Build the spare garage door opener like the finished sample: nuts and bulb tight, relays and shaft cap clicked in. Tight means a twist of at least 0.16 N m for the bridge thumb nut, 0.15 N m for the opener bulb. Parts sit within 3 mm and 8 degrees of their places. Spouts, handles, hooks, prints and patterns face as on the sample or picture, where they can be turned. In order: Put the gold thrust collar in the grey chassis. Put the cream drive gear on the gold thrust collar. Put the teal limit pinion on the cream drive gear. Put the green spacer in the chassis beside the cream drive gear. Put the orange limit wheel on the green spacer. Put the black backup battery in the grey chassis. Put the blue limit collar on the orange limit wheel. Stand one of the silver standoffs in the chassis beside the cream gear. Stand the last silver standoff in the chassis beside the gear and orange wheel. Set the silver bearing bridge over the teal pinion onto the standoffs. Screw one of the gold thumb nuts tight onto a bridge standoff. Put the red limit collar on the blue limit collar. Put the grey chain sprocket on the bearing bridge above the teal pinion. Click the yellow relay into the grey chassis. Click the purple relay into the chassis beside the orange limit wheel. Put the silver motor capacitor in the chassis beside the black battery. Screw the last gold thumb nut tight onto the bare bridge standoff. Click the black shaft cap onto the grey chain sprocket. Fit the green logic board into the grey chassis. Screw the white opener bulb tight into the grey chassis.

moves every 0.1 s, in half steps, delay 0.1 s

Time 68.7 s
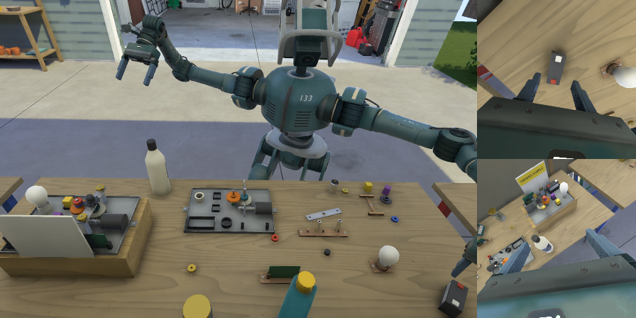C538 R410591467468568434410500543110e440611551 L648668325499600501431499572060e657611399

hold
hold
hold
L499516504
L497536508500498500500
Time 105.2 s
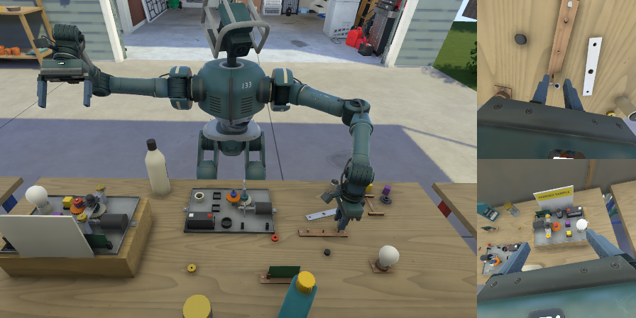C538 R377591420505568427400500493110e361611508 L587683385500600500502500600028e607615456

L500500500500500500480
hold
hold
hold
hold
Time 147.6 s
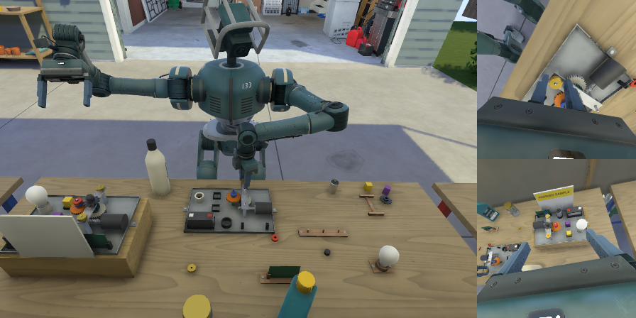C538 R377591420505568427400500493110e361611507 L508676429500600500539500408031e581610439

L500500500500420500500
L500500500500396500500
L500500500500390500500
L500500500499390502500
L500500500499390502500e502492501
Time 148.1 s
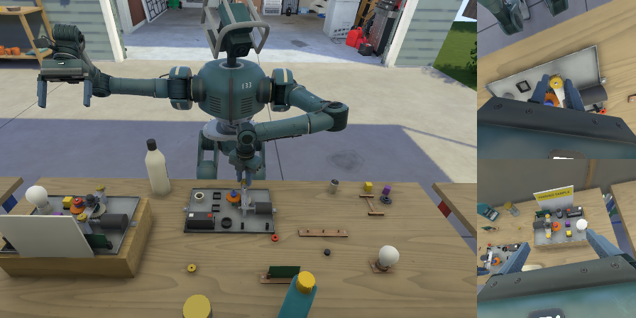C538 R376591420505568427400500493110e361611507 L508676429500600500588500452031e581610439

L500500500500390500500
L500500500500390500500
L502502501500390500500
L502500501500390500500
L500500500500390500500e497492500
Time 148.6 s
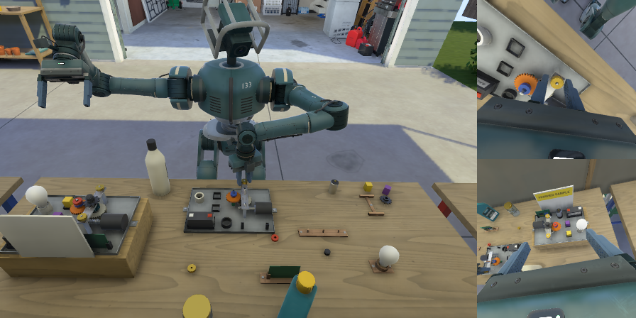C538 R376591420505568427400500493110e361611508 L508676429500600500587500548031e581609439

L500500500500388500500
L500500500500388500500
L500500500499390502500
L498500499499390502500
L500500500500390500500e497490500
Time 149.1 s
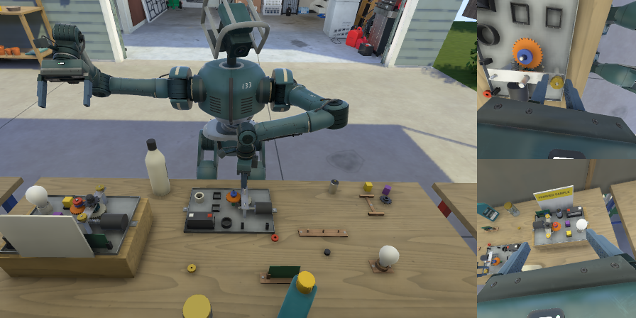C538 R376591420505568427400500493110e361611507 L508677429500600500505500600031e581608440

L500500500500390500500
L500500500500390500500
L500500500500390500500
L500500500500390500500
L500500500500390500500e499488502
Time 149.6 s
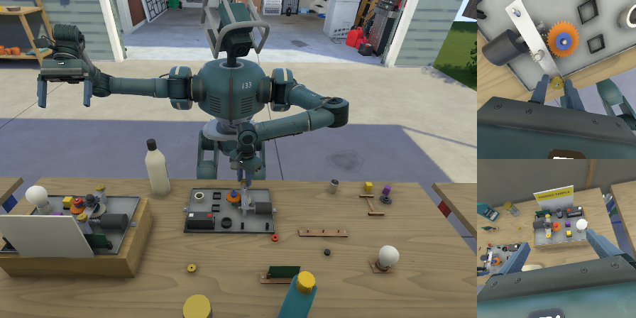C538 R377591420505568427400500493110e361611507 L508677429500600500418500558031e581606440

L500500500500388500500
L500498500500390500500
L500500500500390500500
L500500500500390500500
L500500500500390500500
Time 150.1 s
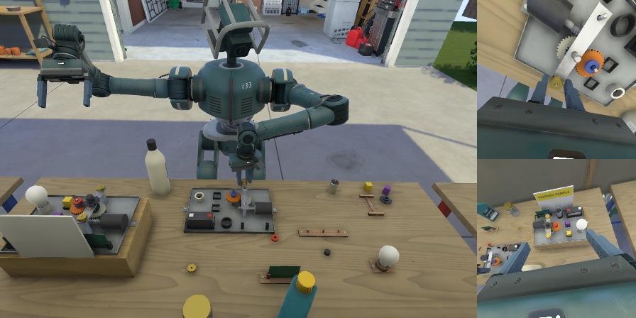C538 R376591420505568427400500493110e361611507 L508676429500600500404500472031e581604440

L500500500500390500500
L499500502500394500500
L499500502500426500500e494488501
L500500500500468500500
hold
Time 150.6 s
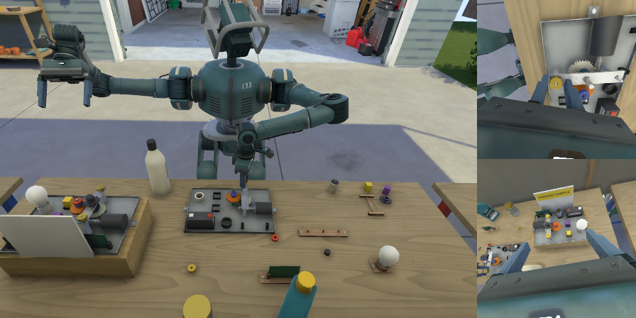C538 R377591420505568427400500493110e361611507 L507676429500600500473500404031e580602440

L500500500500500500488
hold
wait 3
L498500499500500500496
hold
hold
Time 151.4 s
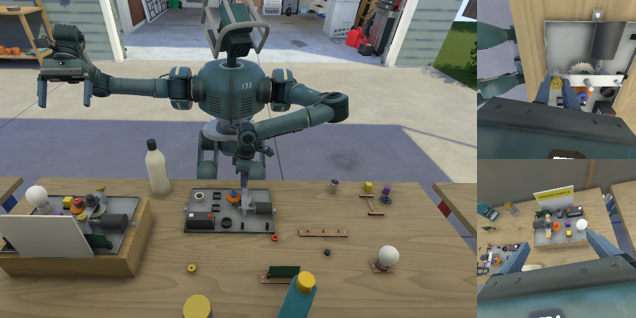C538 R377591420505568427400500493110e361611507 L508676429500600500476500403022e580602440

L498500499500546500500
L498500499500592500500
L498500499500612500500
L498500499500616500500
L500500500500616500500e500502500
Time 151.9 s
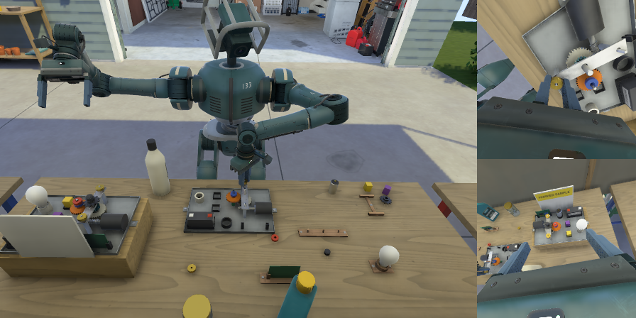C538 R377591420505568427400500493110e361611507 L508677429500600500424500435022e580603440

L500500500500616500500
L500500500500614500500
L500500500500608500500
L500500500500584500500
L501500498500554500500
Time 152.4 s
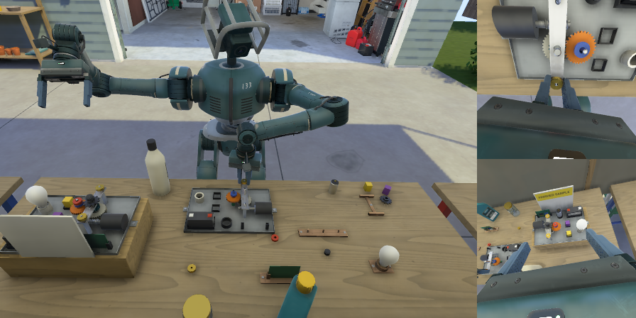C538 R376591420505568427400500493110e361611507 L507677429500600500405500530022e581605440

L501500498500540500500
L501500498500538500500
L501500498500538500500
L501500498500542500500e497496500
L501500498500568500500
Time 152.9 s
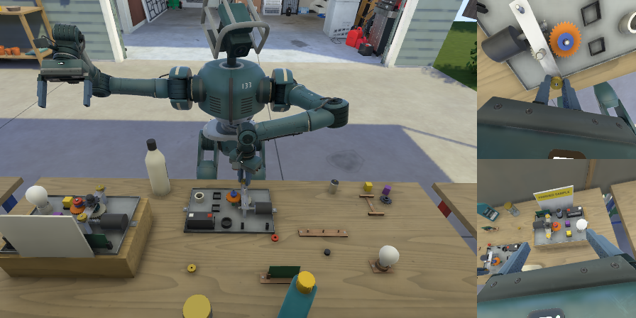C538 R376591420505568427400500493110e361611507 L507677429499600500423500564022e581607440

L501500498500596500500
L501500498500610500500
L501500498500610500500
L501500498500598500500e496500499
L501500498500582500500
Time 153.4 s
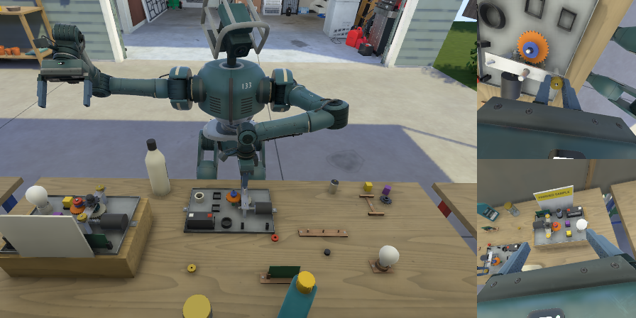C538 R376591420505568427400500493110e361612507 L507677429499600500500500600022e581608440

L501500498500556500500
L501500498498536499500
L501500498498528499500
L501500498500526500500
L501500498500524500500
